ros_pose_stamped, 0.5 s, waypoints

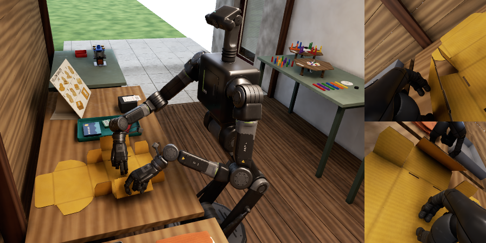R 481 -11 816, 0 0 -100, 17 99 0, 16, tips 15 31 123, 23 62 124, 6 62 124, -10 40 61, -21 39 55. L 469 193 861, 26 4 -96, -96 -12 -27, 39, tips 9 -20 124, 24 -74 125, 6 -74 125, -10 -40 66, -21 -39 59. Base. Camera 656 1136 1728, -33 -81 -48, -94 35 5
right_pose: {position: {x: 0.4808, y: -0.0113, z: 0.8165}, orientation: {x: -0.085, y: -0.996, z: 0.002, w: 0.001}}
right_gripper: {position: 0.0157}
right_thumb: {thumb_x: 0.0150, thumb_y: 0.0313, thumb_z: 0.1232}
right_index: {index_x: 0.0235, index_y: 0.0616, index_z: 0.1242}
right_middle: {middle_x: 0.0063, middle_y: 0.0623, middle_z: 0.1240}
right_ring: {ring_x: -0.0095, ring_y: 0.0400, ring_z: 0.0609}
right_little: {little_x: -0.0207, little_y: 0.0392, little_z: 0.0551}
left_pose: {position: {x: 0.4688, y: 0.1933, z: 0.8609}, orientation: {x: -0.743, y: 0.655, z: -0.087, w: 0.103}}
left_gripper: {position: 0.0386}
left_thumb: {thumb_x: 0.0088, thumb_y: -0.0203, thumb_z: 0.1237}
left_index: {index_x: 0.0245, index_y: -0.0742, index_z: 0.1252}
left_middle: {middle_x: 0.0063, middle_y: -0.0738, middle_z: 0.1250}
left_ring: {ring_x: -0.0098, ring_y: -0.0400, ring_z: 0.0664}
left_little: {little_x: -0.0213, little_y: -0.0392, little_z: 0.0595}
base: {forward: 0.0000, left: 0.0000, turn_left: 0.000}

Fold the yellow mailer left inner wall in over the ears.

right_pose: {position: {x: 0.4781, y: -0.0113, z: 0.8069}, orientation: {x: -0.084, y: -0.996, z: 0.001, w: 0.002}}
right_gripper: {position: 0.0201}
right_thumb: {thumb_x: 0.0149, thumb_y: 0.0301, thumb_z: 0.1243}
right_index: {index_x: 0.0232, index_y: 0.0653, index_z: 0.1253}
right_middle: {middle_x: 0.0063, middle_y: 0.0644, middle_z: 0.1243}
right_ring: {ring_x: -0.0105, ring_y: 0.0411, ring_z: 0.0616}
right_little: {little_x: -0.0211, little_y: 0.0400, little_z: 0.0561}
left_pose: {position: {x: 0.4709, y: 0.1493, z: 0.8957}, orientation: {x: -0.744, y: 0.655, z: -0.089, w: 0.098}}
left_gripper: {position: 0.0408}
left_thumb: {thumb_x: 0.0256, thumb_y: -0.0181, thumb_z: 0.1245}
left_index: {index_x: 0.0236, index_y: -0.0741, index_z: 0.1251}
left_middle: {middle_x: 0.0065, middle_y: -0.0737, middle_z: 0.1251}
left_ring: {ring_x: -0.0099, ring_y: -0.0409, ring_z: 0.0658}
left_little: {little_x: -0.0211, little_y: -0.0393, little_z: 0.0595}
base: {forward: 0.0000, left: -0.0001, turn_left: 0.000}
